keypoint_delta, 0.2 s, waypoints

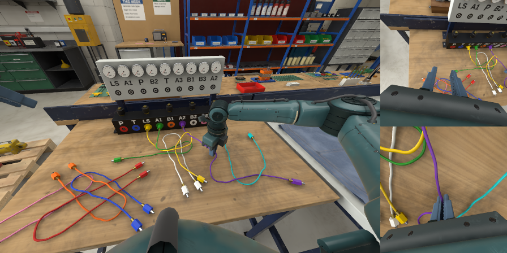R 98 434 354, 1 100 -1, 66 0 75, 3. L -423 154 286, 7 83 55, 99 0 -12, 32. Base. Camera 455, 0 63 77, 100 0 0

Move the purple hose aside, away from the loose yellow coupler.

R500500499485500483515500517 L500500500 B500500500
